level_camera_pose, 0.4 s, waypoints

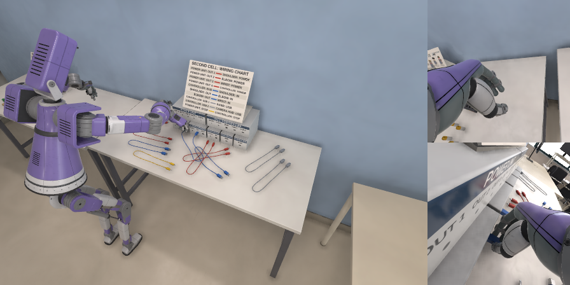R -239 1073 1249, 6 99 9, 92 -2 -39, 8, tips 15 35 123, 24 60 125, 5 56 124, -10 41 58. L -859 917 1439, 9 99 4, 21 2 -98, 25, tips 15 -27 124, 24 -67 125, 7 -67 125, -10 -41 66. Base. Camera 1113, -2 69 72, 100 3 0
R440768562506599509592498461008t500500500i500500500m500500500r500500500 L285729610509599504521502402025t500500500i500500500m500500500r500500500 B500500500

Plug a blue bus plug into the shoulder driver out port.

R441768564506599509592498461000t504530486i497482493m500486493r500501498
